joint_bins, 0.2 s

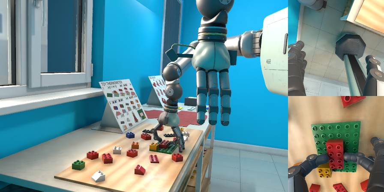R joints 87 50 -113 113 -66 -18 -12, 461 -260 31, 11 -4 -99, -95 29 -11, 28, tips 0 -23 129, 23 78 144, 0 22 130, -23 78 144. L joints 139 58 -126 133 -79 22 -111, 395 290 279, 0 0 -100, 0 -100 0, 126, tips 0 76 145, 23 -74 147, 0 -74 147, -23 -74 147. Torso joints 745. Base. Camera 501 863 373, 5 -99 -12, -100 -6 5

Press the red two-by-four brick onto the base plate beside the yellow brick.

130 128 129 130 126 129 129 86 128 123 128 128 134 124 128 133 128 128 140 122 128 128 128 128 128 128 128 255 128 128 128 128 128 128 128 128 128 128 128 128 128 128 128 128
